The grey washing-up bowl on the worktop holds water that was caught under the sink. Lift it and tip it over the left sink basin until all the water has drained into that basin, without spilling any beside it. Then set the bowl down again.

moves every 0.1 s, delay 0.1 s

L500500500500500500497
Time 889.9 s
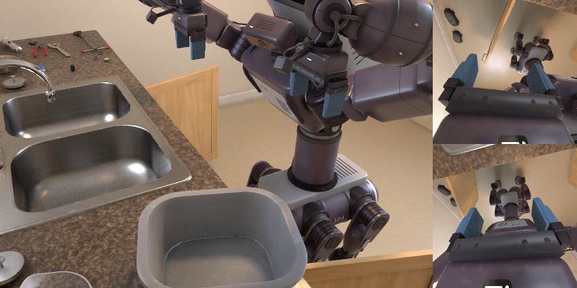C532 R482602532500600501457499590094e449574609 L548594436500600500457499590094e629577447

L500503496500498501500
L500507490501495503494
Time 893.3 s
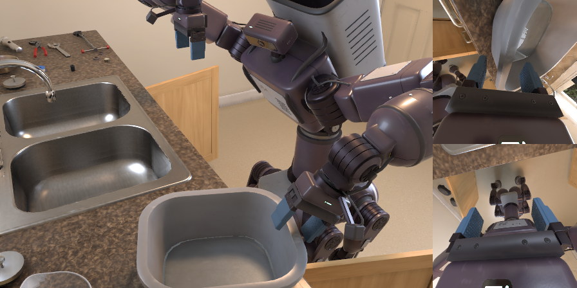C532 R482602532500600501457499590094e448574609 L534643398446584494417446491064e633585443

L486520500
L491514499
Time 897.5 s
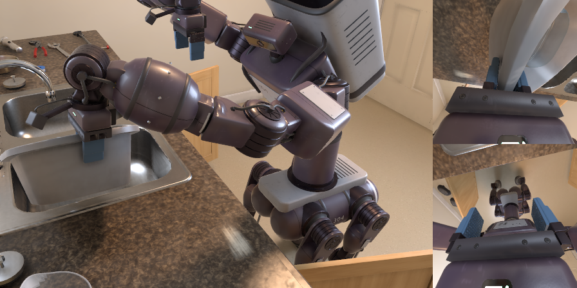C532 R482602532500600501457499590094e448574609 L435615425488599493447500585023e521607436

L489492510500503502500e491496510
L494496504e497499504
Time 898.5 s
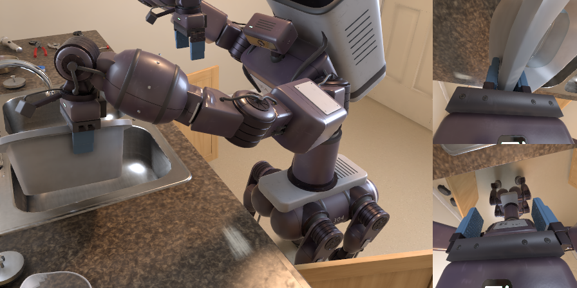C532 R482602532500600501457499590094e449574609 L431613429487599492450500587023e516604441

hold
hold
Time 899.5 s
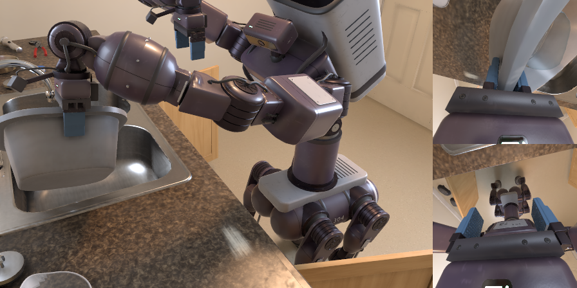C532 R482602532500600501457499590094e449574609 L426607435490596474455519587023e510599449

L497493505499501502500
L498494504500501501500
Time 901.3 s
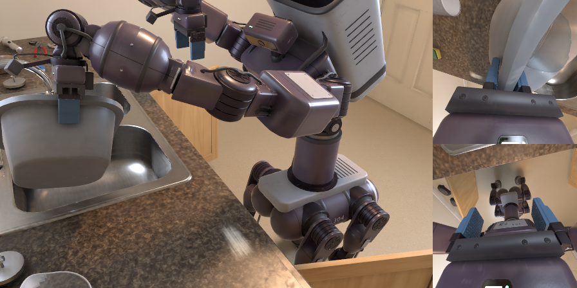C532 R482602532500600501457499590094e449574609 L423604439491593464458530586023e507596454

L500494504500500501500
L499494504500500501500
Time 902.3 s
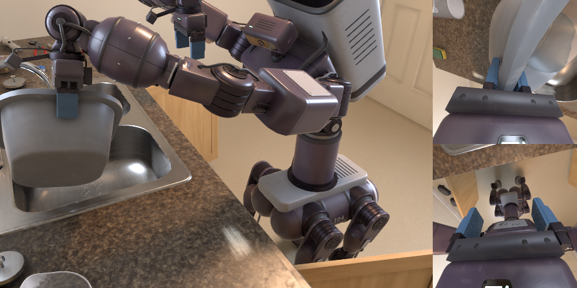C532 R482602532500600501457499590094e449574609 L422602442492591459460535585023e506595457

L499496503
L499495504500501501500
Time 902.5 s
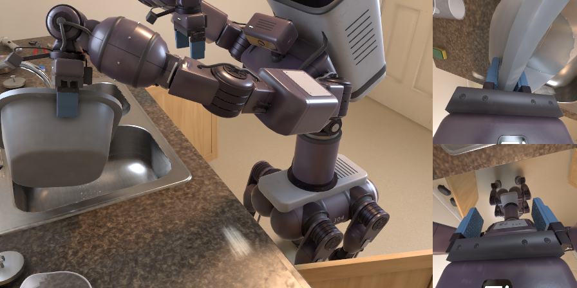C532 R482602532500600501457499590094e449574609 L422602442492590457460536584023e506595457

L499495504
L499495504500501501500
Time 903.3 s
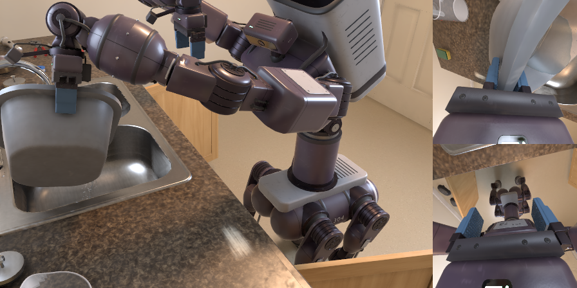C532 R482602532500600501457499590094e449574609 L421601445492588453462541583023e504595459

L499496504499500502500
L499496505
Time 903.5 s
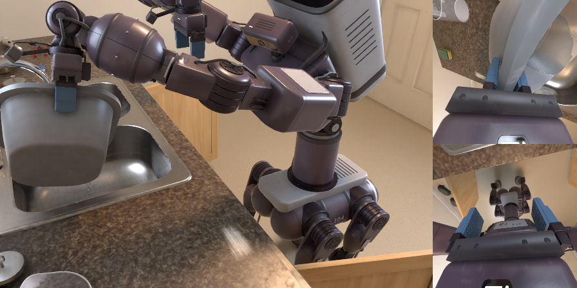C532 R482602532500600501457499590094e449574609 L421601445492587452462542582023e504594460

L499496505500501501500
L499495505499501501500
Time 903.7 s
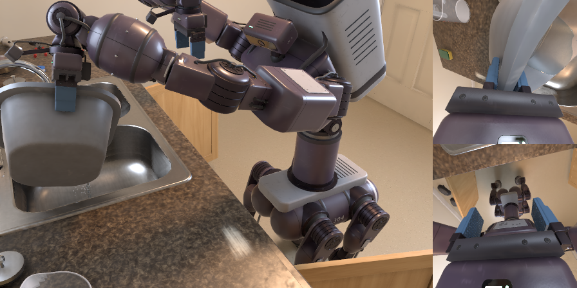C532 R482602532500600501457499590094e449574609 L420601446492587451462542582023e504594460

L499495505499501501500
L499496505499501501500
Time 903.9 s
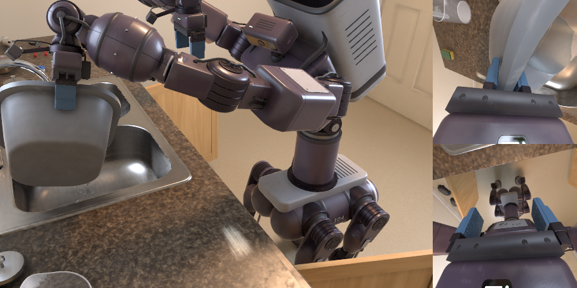C532 R482602532500600501457499590094e449574609 L420600447492586450463544582023e504594461

L499496505499500501500
L498496506499500501500
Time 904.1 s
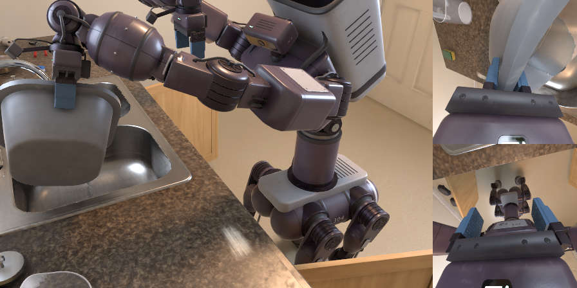C532 R482602532500600501457499590094e449574609 L420600447492585448463546581023e503594461

L498496505499500501500
L499496505499501501500
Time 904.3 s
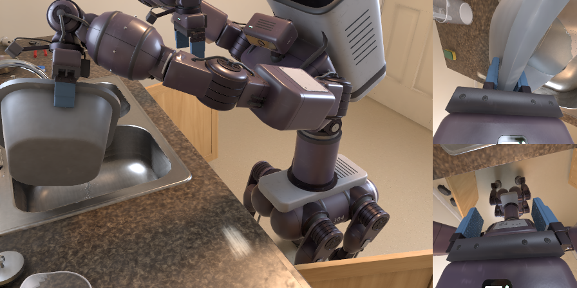C532 R482602532500600501457499590094e449574609 L419600448493585447463547580023e503594462

L499496505498501501500e500496502
L499496506498501501500e499496502
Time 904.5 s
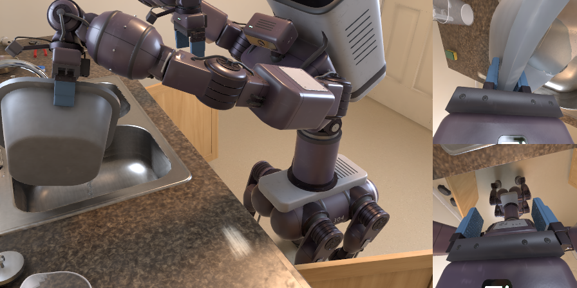C532 R482602532500600501457499590094e449574609 L419600449492584446464548580023e502594463

L498496507498501501500e499497503
L499497507499501501500e498498502
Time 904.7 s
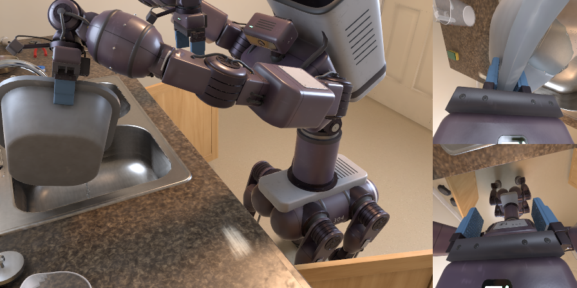C532 R482602532500600501457499590094e449574609 L419599450492583444465550579023e502593463

L499497506498500501500e499498503
L499496506498500501500e499499503
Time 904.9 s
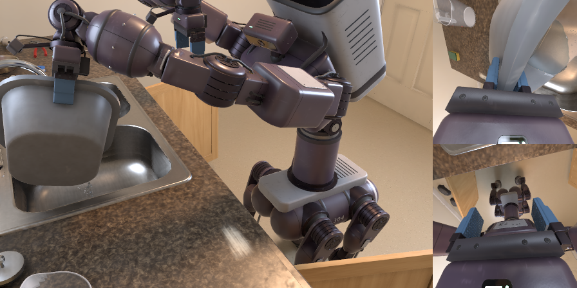C532 R482602532500600501457499590094e449574609 L418600451492582443465551578023e502593464

L498496507498501501500e498498504
L498497507498501501500e498497503
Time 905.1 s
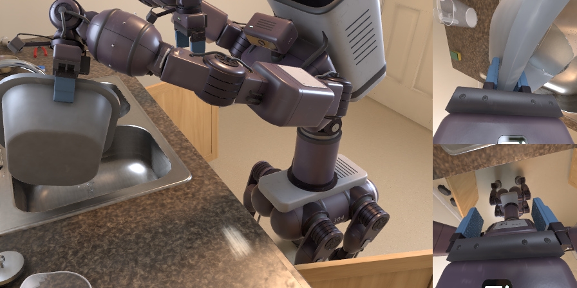C532 R482602532500600501457499590094e449574609 L418599453492581441465553577023e502593465

L498497507497501501500
L499496508497501501500
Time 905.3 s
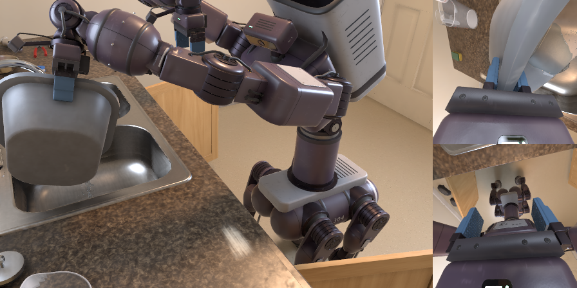C532 R482602532500600501457499590094e449574609 L417599454492579439466555576023e501592465

L498496509497501500500
L498497509497501500500
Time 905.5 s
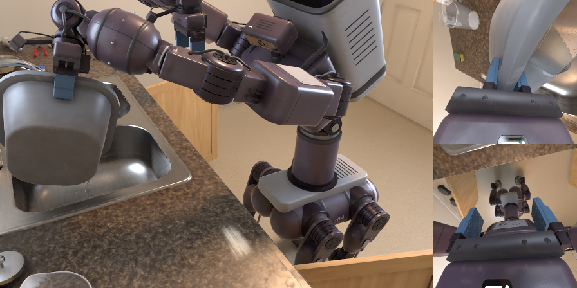C532 R482602532500600501457499590094e449574609 L417599455491578438466557575023e501592466

L498498510496501500500
L498498510496501501500
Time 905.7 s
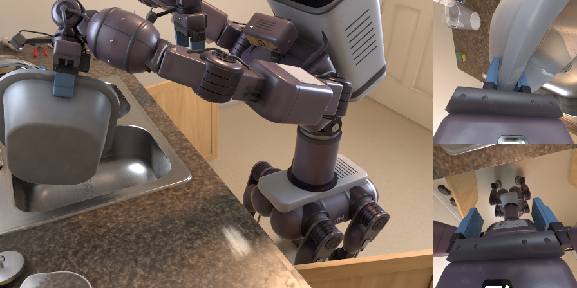C532 R482602532500600501457499590094e449574609 L416599457492576436467559574023e500592467

L498498511496501501500
L497497511496501501500
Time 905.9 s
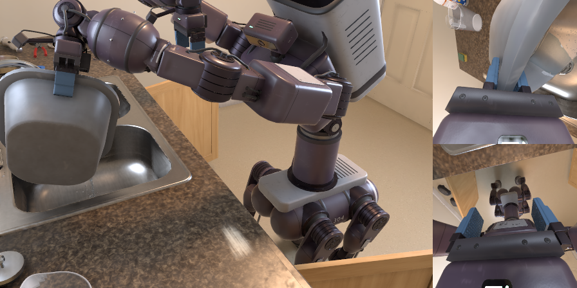C532 R482602532500600501457499590094e449574609 L416599459491574433468562572023e500592468

L497498511495502500500
L497498511495502500500
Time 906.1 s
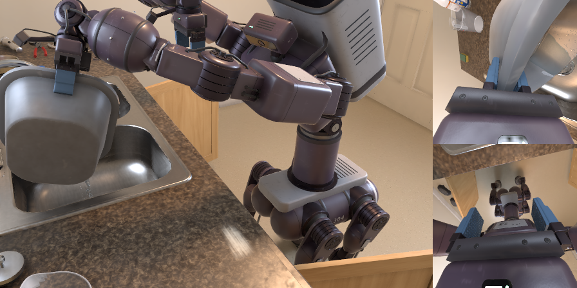C532 R482602532500600501457499590094e449574609 L415599461491571431468564570023e499592469

L498499512495501500500
L498498512496501500500
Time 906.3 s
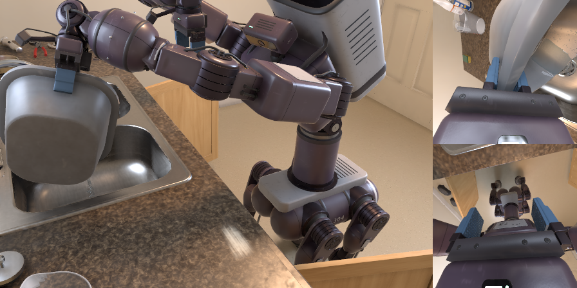C532 R482602532500600501457499590094e449574609 L415599463490569428470567568023e499592471

L498499513495501500500
L498499513495501501500
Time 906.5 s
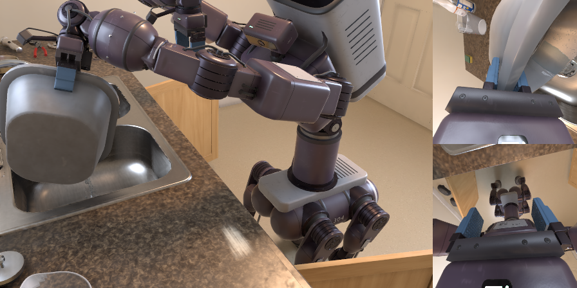C532 R482602532500600501457499590094e449574609 L414599465490567426471569566023e498592472

L499500511495501501500
L499500508496501500500
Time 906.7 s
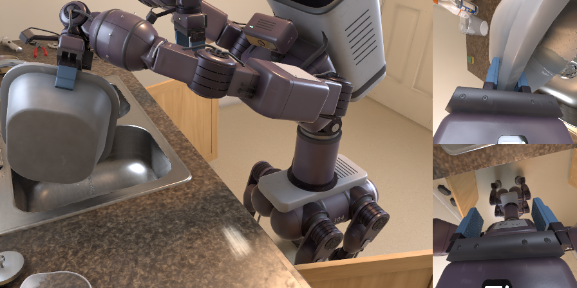C532 R482602532500600501457499590094e449574609 L414600468490564424471572563023e497593473

L500500505
hold
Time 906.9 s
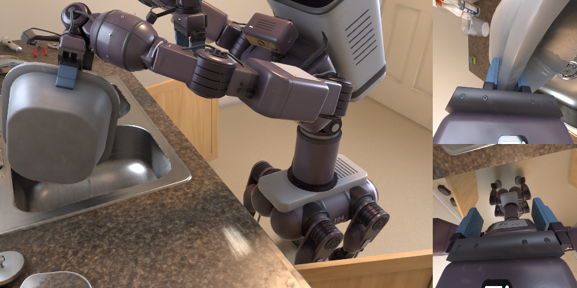C532 R482602532500600501457499590094e449574609 L414600469490562422472574562023e497593474

hold
hold
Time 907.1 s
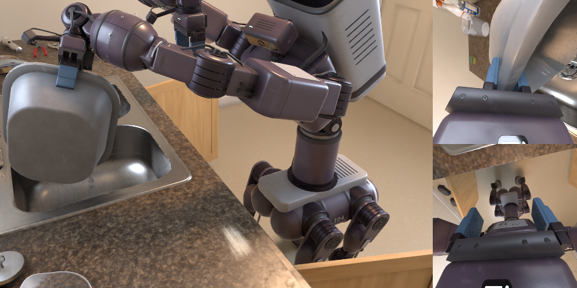C532 R482602532500600501457499590094e449574609 L414600470490562422472573562023e497593474

L500498500
hold
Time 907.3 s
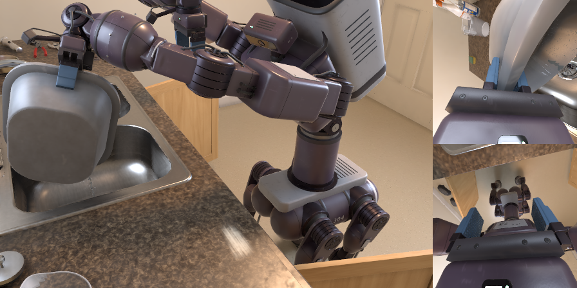C532 R482602532500600501457499590094e449574609 L414600470490562422472573562023e497593474

hold
hold
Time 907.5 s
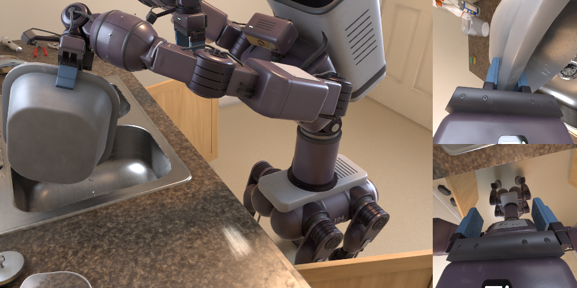C532 R482602532500600501457499590094e449574609 L414600469490562422472573562023e497593474

hold
hold
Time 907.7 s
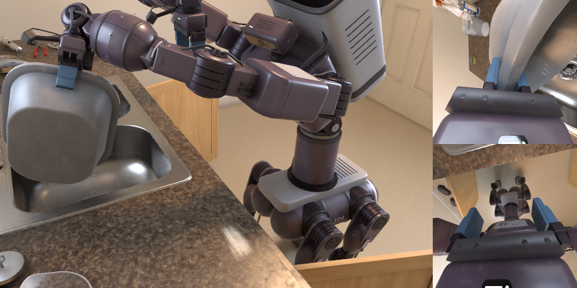C532 R482602532500600501457499590094e449574609 L414600470490562422472573562023e497593474

hold
hold
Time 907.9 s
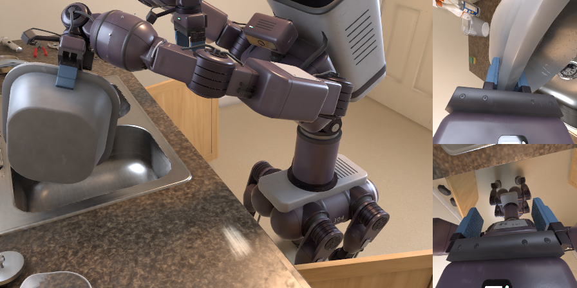C532 R482602532500600501457499590094e449574609 L414600470490562422472573562023e497593474

hold
hold
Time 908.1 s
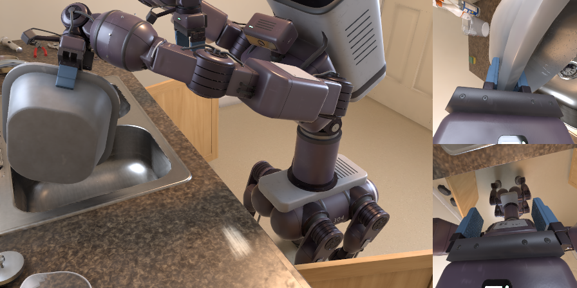C532 R482602532500600501457499590094e449574609 L414600470490562422472573562023e497593474

hold
hold
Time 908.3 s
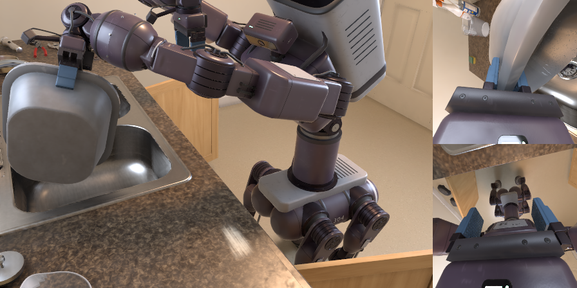C532 R482602532500600501457499590094e449574609 L414600470490562422472573562023e497593474

hold
hold
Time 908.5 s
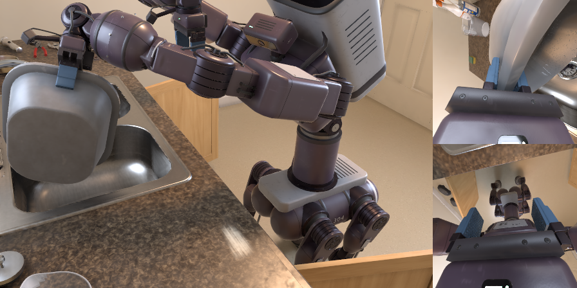C532 R482602532500600501457499590094e449574609 L414600470490562422472573562023e497593474

hold
hold
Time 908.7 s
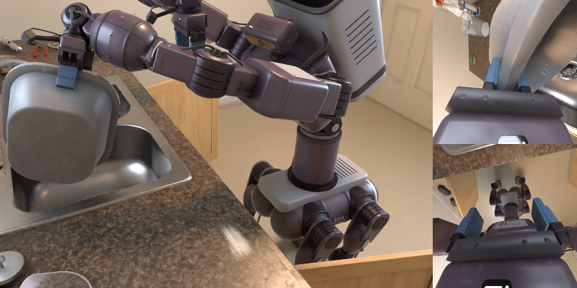C532 R482602532500600501457499590094e449574609 L414600470490562422472573562023e497593474

hold
hold
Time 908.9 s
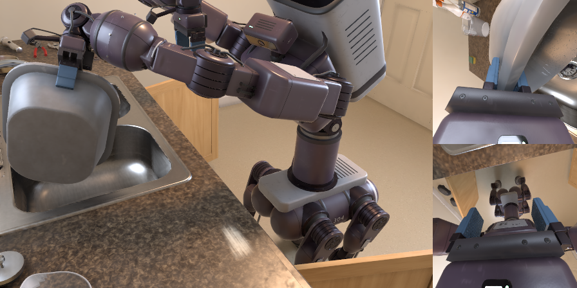C532 R482602532500600501457499590094e449574609 L414600470490562422472573562023e497593474

hold
hold
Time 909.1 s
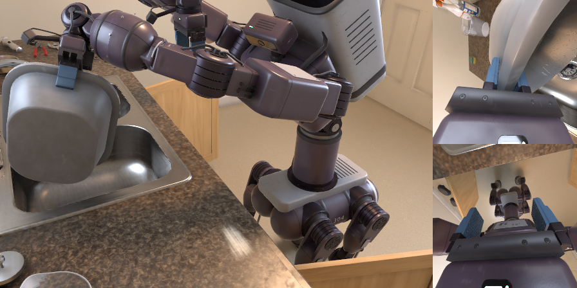C532 R482602532500600501457499590094e449574609 L414600470490562422472573562023e497593474

hold
hold
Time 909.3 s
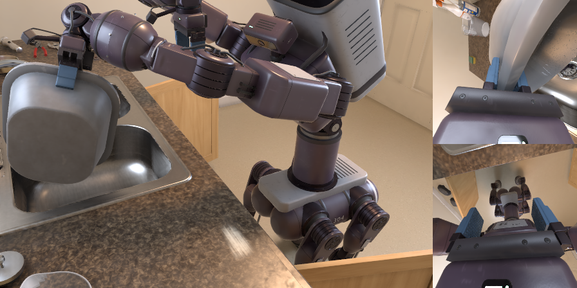C532 R482602532500600501457499590094e449574609 L414600470490562422472573562023e497593474

hold
hold
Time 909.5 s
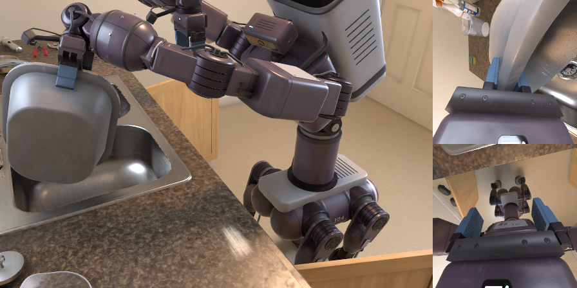C532 R482602532500600501457499590094e449574609 L414600470490562422472573562023e497593474

L501497496502500501500
L502496489504499501500
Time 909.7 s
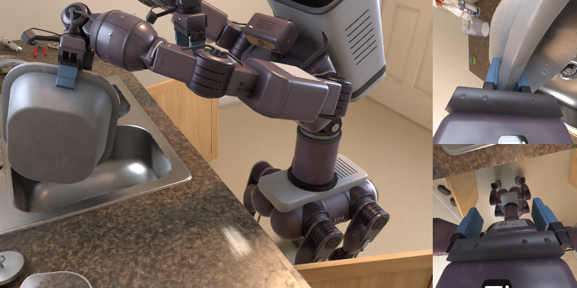C532 R482602532500600501457499590094e449574609 L414600469490562422472573562023e497593474

L504495479508498502500
L506496473511497502500
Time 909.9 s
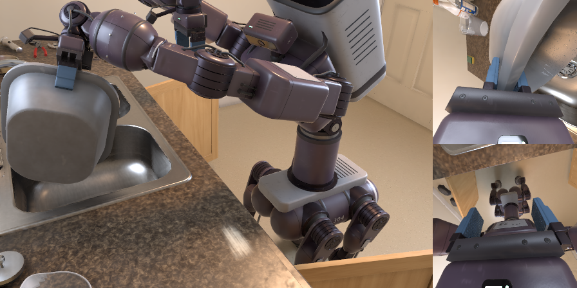C532 R482602532500600501457499590094e449574609 L414599467490565425471571565023e497593473

L509497466515496503500
L512500463517495503500e512498478
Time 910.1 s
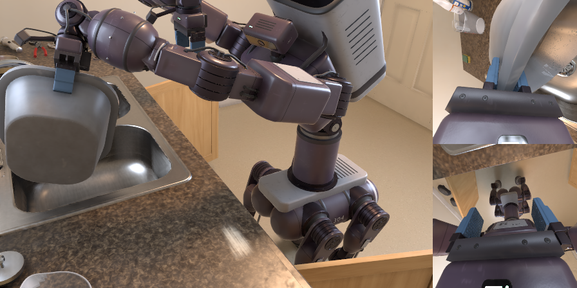C532 R482602532500600501457499590094e449574609 L415599461491572431469564571023e499593471

L515502461518494504500
L517504462518493504500
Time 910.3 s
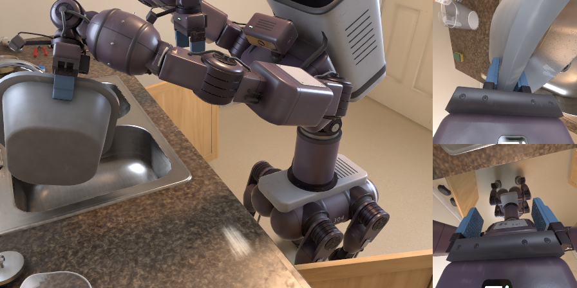C532 R482602532500600501457499590094e449574609 L418600452492580441465554577023e501593466

L521507464518492504500
L524509465517492504500
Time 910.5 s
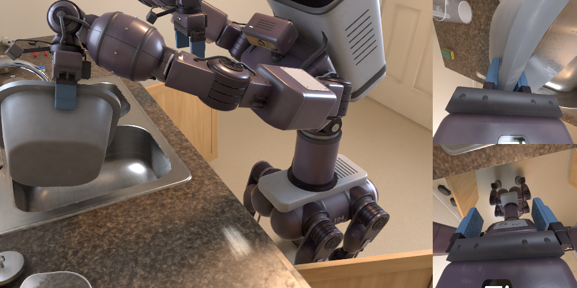C532 R482602532500600501457499590094e449574609 L421601445493587452460542582023e504593461

L528510467516491505500
L531511469516491506500e533507460
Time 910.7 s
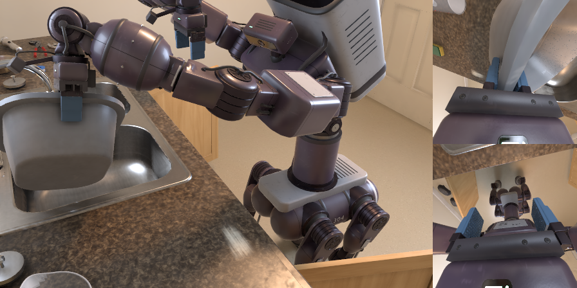C532 R482602532500600501457499590094e449574609 L426603437493592462455531584023e507596454

L535513471516490506500e541504459
L539515472515489506500e545505459
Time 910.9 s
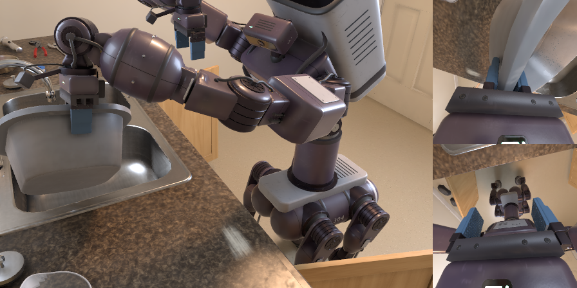C532 R482602532500600501457499590094e448574609 L432606431492596473448519583023e514598446

L542517475515488507500e549512459
L544519477514488507500e552517462
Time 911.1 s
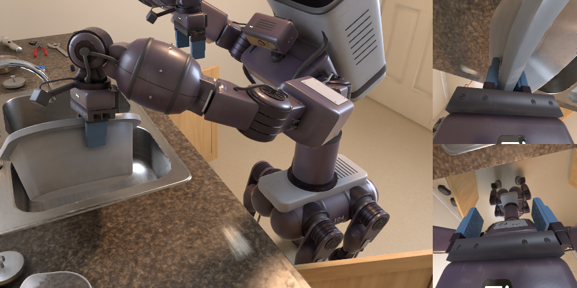C532 R482602532500600501457499590094e449574609 L441610425490598482441508580023e523599437

L546518478514487508500e555517465
L548516481513487508500e559515470
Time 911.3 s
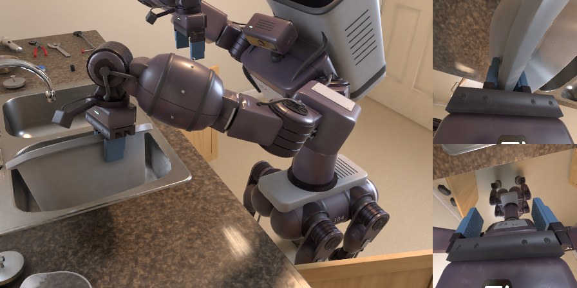C532 R482602532500600501457499590094e448574609 L449615420486599491434498575023e533602429

L550517483512486508500e563514474
L549519485510486508500e565509480
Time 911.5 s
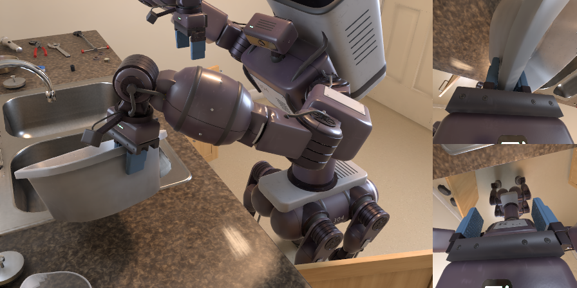C532 R482602532500600501457499590094e448574609 L459619416481598499428487568023e545606422

L550519486509486508500
L551516488509486508500
